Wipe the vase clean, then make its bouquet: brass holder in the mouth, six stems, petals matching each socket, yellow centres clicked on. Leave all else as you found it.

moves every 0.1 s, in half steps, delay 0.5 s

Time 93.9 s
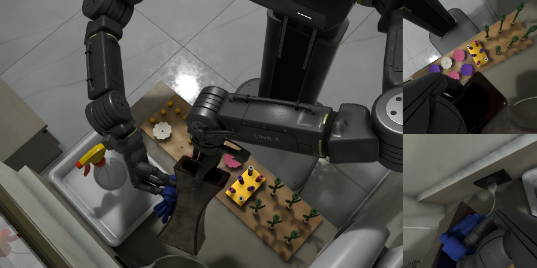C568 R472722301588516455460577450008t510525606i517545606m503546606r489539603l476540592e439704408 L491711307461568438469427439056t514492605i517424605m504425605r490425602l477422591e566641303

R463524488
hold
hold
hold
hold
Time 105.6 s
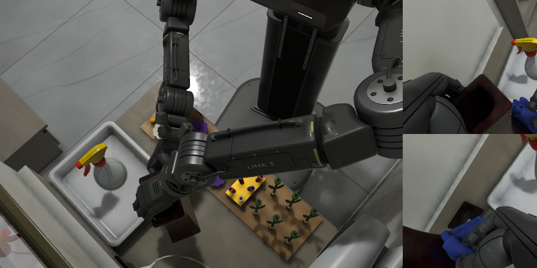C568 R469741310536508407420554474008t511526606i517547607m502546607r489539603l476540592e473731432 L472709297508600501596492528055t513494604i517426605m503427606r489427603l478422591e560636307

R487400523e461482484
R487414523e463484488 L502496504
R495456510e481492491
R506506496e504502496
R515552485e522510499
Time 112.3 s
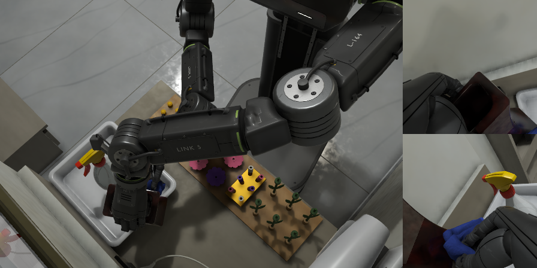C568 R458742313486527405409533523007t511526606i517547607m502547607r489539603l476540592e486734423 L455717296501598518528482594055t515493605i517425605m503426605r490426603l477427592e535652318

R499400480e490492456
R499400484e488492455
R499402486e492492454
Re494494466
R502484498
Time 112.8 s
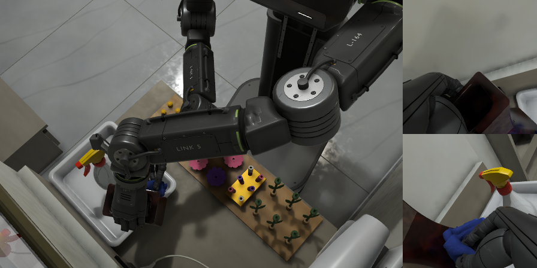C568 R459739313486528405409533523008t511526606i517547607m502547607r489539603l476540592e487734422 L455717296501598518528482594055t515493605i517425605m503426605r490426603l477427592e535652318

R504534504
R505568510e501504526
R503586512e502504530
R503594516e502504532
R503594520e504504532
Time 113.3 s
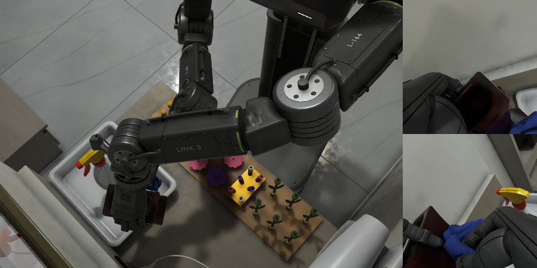C568 R458724310486528405409533523008t511526606i517547607m502547607r489539603l476540592e486733416 L455717296501598519528482594055t515493605i517425605m503426605r490426603l477427592e535652318

R505594524e506504532
R508584530e506504532
R510570536e506502534
R508550534
R507528524
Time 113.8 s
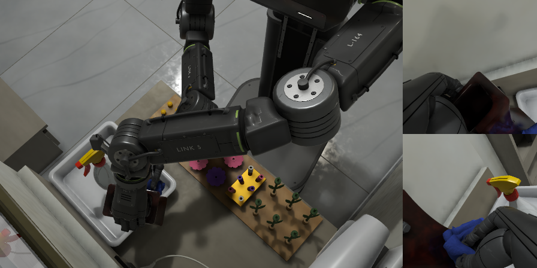C568 R459739313486528405409533523007t511526606i517547607m502547607r489539603l476540592e487734422 L455717296501598518528482594055t515493605i517425605m503426605r490426603l477427592e535652318

hold
hold
R502500502
hold
hold
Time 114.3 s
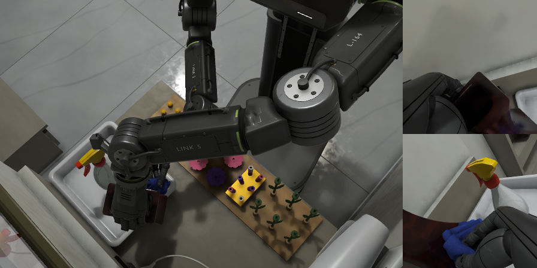C568 R460752318486528405409533523008t511526606i517547607m502547607r489539603l476540592e488734429 L455717296502598519528482594055t515493605i517425605m503426605r490427603l477427592e535652318

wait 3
R500496506506496504500 L506500504500508502500
R497494512510490507500 L510504505498518502500e521516483
R493490520519482513500 L514508507498530504500
R489490525523476515500 L519512509498538506500
R487488523527472519500 L521512509498544508500
R485490519527470519500 L521514511496548508500
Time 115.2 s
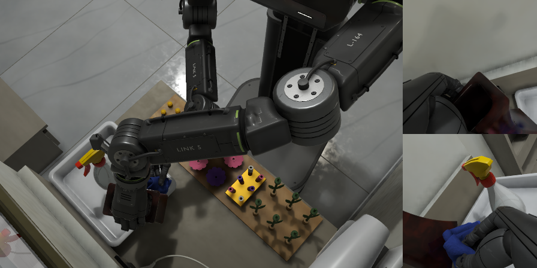C568 R460753319486528405409533523008t511526606i517547607m502547607r489539603l476540592e488734429 L455717296502598519528481594055t515493605i517425605m503426605r490427603l477427592e535652318

R482490509529468520500 L523516511496548508500
R482492501529468520500e424476498 L523516511496548508500
R480492495529468520500 L523516509496548508500
R479492491529470520500 L523516509498550508500
R479494491529470518500 L523516511498550506500
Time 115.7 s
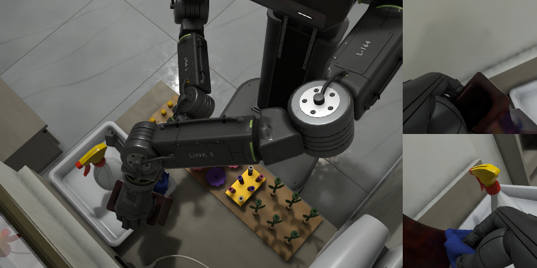C568 R458752323496540408403522514008t512526606i517547607m502547607r489539603l476540592e479733435 L457720297502598517550484585055t515493605i517425605m503426606r490427603l477427592e543655312

R479494489529468518500 L523516511498548506500e533514484
R479494489531468520500e453480484 L523516511496548506500e531514486
R479494489531468520500e436466473 L523516509496548506500e529516488
R479492489531468520500 L523516511496548506500e532520490
R479492487529468520500e436456467 L523516511498548506500e528524491
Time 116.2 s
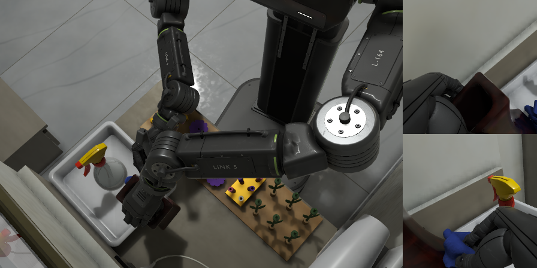C568 R454752323508558419400508496008t513526606i517547607m502546607r489539603l476540592e465728434 L461724299503599514576489564055t515493605i517425605m503426606r490427603l477427592e552658307

R479494487529468518500 L523516511498550506500e524528493
R481496487529468518500 L523518509496550506500e524532495
R481494487529468518500 L523516509496550506500e522534497
R481494489529470520500 L523516509496548504500e518538499
R483494489529470520500 L523516511496548504500e510538499
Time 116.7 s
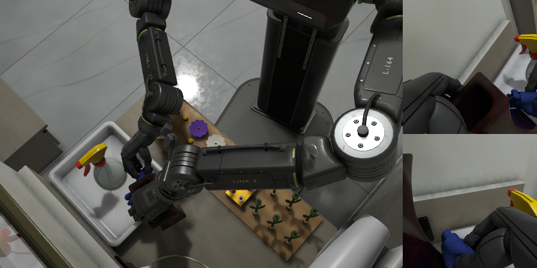C568 R450751321515575436403498474007t513526606i517547607m502546607r489539603l476540592e453721429 L465728300503599511594494535055t515493605i517425605m503426606r490427603l477427592e559661304

R483494489531470520500 L523516513496550504500e508538502
R481494487531468520500 L523516511496550504500e506536504
R481494487531468518500 L523516511496550502500
R483496487529468518500 L523518511496550502500
R483498487529468518500 L521516511496550502500
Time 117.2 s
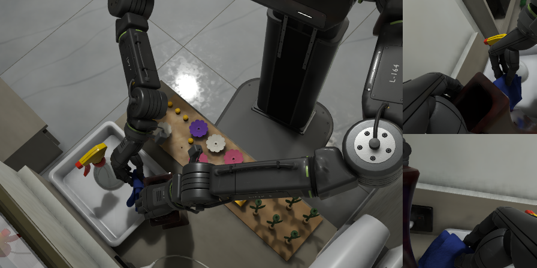C568 R446751318516589456412493453007t514526606i517547607m502546607r489539603l476540592e444714423 L469732302503600508600497501055t515493605i517425605m503426606r490427603l477427592e563668303

R485506487527470519500 L521516513496550502500
R485516489527472519500 L523516513496550502500
R487536491523476515500 L523516511496548502500
R490556493519480513500 L523520511496548502500
R496570494513486509500 L519528509496542502500
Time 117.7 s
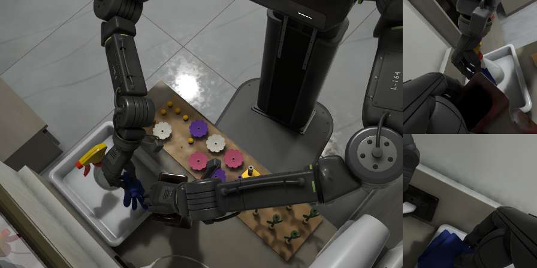C568 R442751316511597479425494434007t514526606i517547607m503545607r489539603l476540592e439708415 L473737303503600504594499467055t515493605i517425605m503426606r490427603l477427592e564675304

R498578496 L517540509498534502500
R500580500504496504500 L510548505498522500500e477524517
R502580502 L506550506e479524517
R502578504 L504542504e481520515
R502576504 L502530504e485514511
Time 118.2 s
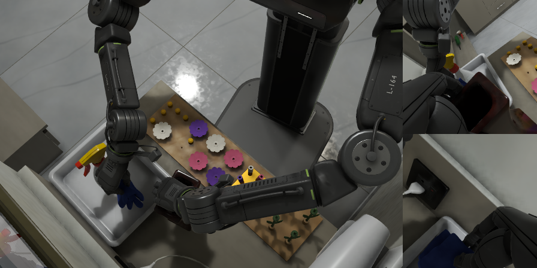C568 R439758314502600497439499421007t514526606i517547607m503545607r489539602l476540592e440707409 L477741305502600501578499437055t515493605i517425605m503426606r490427603l477427592e562680306

R504568502 L502522502
R504558502 L502516502
R504538502
hold
hold
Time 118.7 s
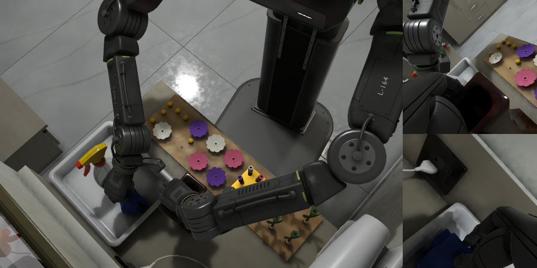C568 R438774314500600500441500419007t514526606i517547607m503545607r489539602l476540592e446711406 L479751306502600500569499428055t515493605i517425605m503426606r490427603l477427592e559685309

hold
hold
hold
hold
hold
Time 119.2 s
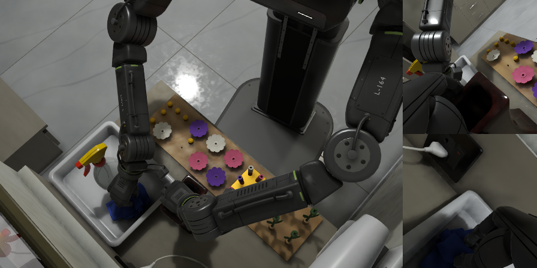C568 R439783314500600500441500419007t514526606i517547607m503545607r489538602l476540592e449713404 L479753306502600500569499428055t516493605i517425605m503426606r490427603l477427592e558686309

hold
Ri500487495
Rt499516496i500496499m501496498r501499499
Rt498498501i501515502m501510502r503493491l504497498
Rt498477500i501528501m501529502r504488474l510490487
Rt498468498i502536497m502538499r503494462l509489471
Rt499471497r500503465l503497464
Rt500482497r498506482l497503473
Rt500490498i500510497m501508498r499504493l498504489
Rr499502498l499502497
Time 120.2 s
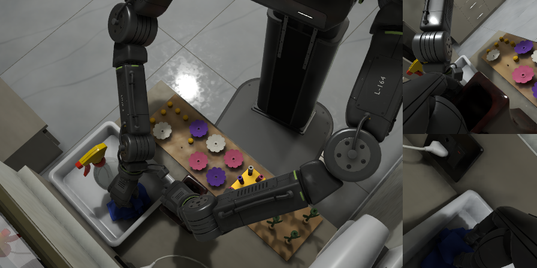C568 R438784314500600500441500419014t514525607i518554608m503551608r491533596l479538590e449713404 L479753306502600500569499428055t516493605i517425605m503426606r490427603l477427592e558686309

Rr499501499
hold
Rm500501500l500500499 L502496502
hold
hold
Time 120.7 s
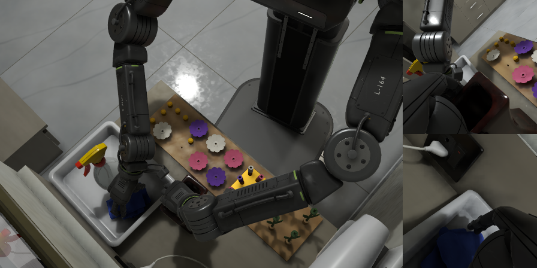C568 R438784314500600500441500419080t513490603i520586605m505588606r492533556l483532552e449713404 L479753306502600500569499428055t516493605i517425605m503426606r490427603l477427592e558686309

hold
L502494502
Lt499460489r500504499l501502500
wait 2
R502486502 Lt499464492i500523498m501513498
R502472502 L502498504t499483498i500510500m500506499r500502500l500501500
R502460502 Lt501500500i500499500m500499500r500500501l500500501
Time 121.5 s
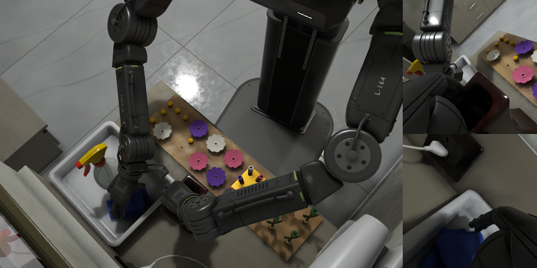C568 R438784314500600500441500419080t513489603i520588605m505590606r492533556l482533550e449713405 L479753306502600500569498428055t516493605i517425605m503426606r490427603l477427592e559685309

R502454502 Lt500501500r500499500
R500456502 Lt500501500i500498500m500498500r500498500
R500462502 Lt500501500i500498500m500498500r500497500l500498499
R500474502 Lt500502500i500496500m500496500r500495500l500496499
L502498500t498510499i500491500m500491500r500491500l500491497
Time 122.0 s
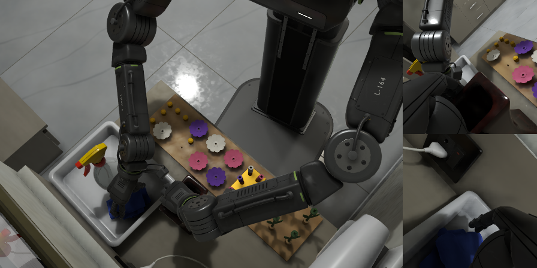C568 R438781314500600500441500419080t513489603i520588605m505590606r492533556l482533550e448713405 L479753306502600500569498428056t515494604i517425605m503426605r489427602l477427591e559686309

L502484502t497514498i500489499m500487500r500490500l500490496
R502496502 L502464504t497513498i500493499l500492496
L507444510500504502500t498506499r500494500l499494497
L513430519500510502500t499500500l499496498
L526434543500522500500
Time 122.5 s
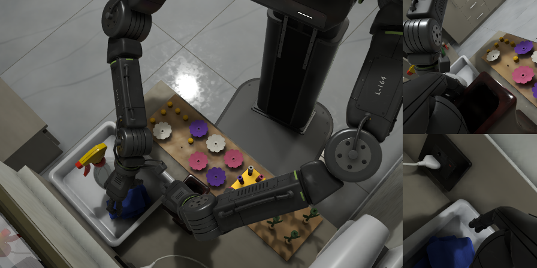C568 R438774314500600500441500419080t513489603i520588605m505590606r492533556l482533550e446711407 L479753306502600500569499428065t516499604i517420605m503422606r489422602l477423591e559685309

L536442568500532500500e527468481
L545452586500542500500
L549458596500546500500
L553460597502548500500
L553460597502548500500
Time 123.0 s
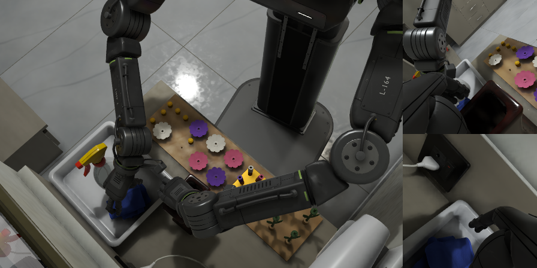C568 R438774314500600500441500419080t513489603i520588605m505590606r492533556l482533550e445711407 L480745307501600499567499426081t513511603i517411604m503410606r489410602l477413586e563681306

L553460597502548500500e510484493
L551462597500548500500e502484496
L551462599500548498500e498482496
L551462599500548498500e492484498
L551462595502548498500e486468497
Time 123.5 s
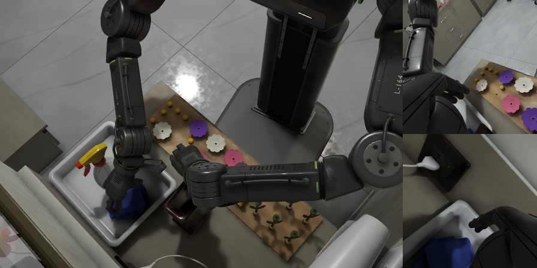C568 R438774314500600500441500419080t513489603i520588605m505590606r492533556l482533550e445711407 L488735324500600499544498410081t513511603i517411604m503410606r489410602l476412586e569676303

L549464590502544500500e482460497
L540470576502538500500
L531478558502528500500
L520486537502518498500
hold
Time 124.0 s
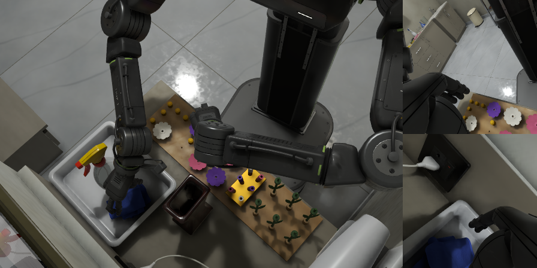C568 R438774314500600500441500419080t513489603i520588605m505590606r492533556l482533550e445711407 L498728341500600498516498401081t513511603i517411604m503410606r489410602l476412586e569673302

hold
hold
hold
hold
L500500506502500502500
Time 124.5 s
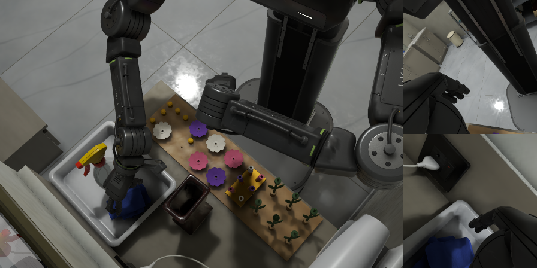C568 R438774314500600500441500419080t513489603i520588605m505590606r492533556l482533550e445711407 L505723355500600499491499400081t513511603i517411604m503410606r489410602l476412586e566668302

L499498512504498502500
L495496524510498503500e500526504
L490492539518498505500e500544508
L485486553526496509500e503562512
L481480563535494510500e505578518
L480472571543490512500e509592526
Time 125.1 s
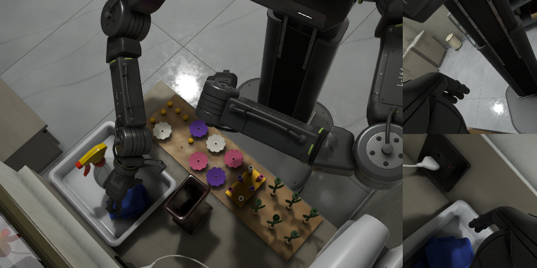C568 R438774314500600500441500419080t513489603i520588605m505590606r492533556l482533550e445711407 L505722356500600500490500401081t513511603i517411604m503410606r489410602l476412586e566668302

L478464573551486513500e514606535
L476456569557482515500e521618547
L475450559563478515500e527628559
L474444545567472514500e534634574
L477444525571466512500e545634588
